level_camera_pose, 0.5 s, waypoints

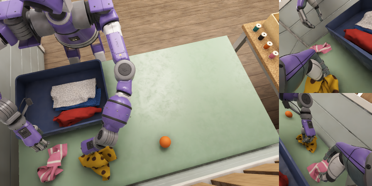R -433 868 122, 1 100 0, 58 0 -82, 42, tips 15 18 124, 21 75 125, 4 75 125, -12 76 122. L -232 981 99, 0 100 0, 96 0 28, 0, tips 11 -47 122, 20 -45 123, 2 -52 126, -12 -47 121. Base. Camera 1040, 1 93 37, 100 -1 0
R392717281501600500558500418042t500500500i500500500m500500500r500500500 L442745275500600500596500528000t500500500i500500500m500500500r500500500 B500500500

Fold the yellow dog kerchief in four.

R392717281501600500558500418043r499500500 L444738276t508478489i499512494m503510494
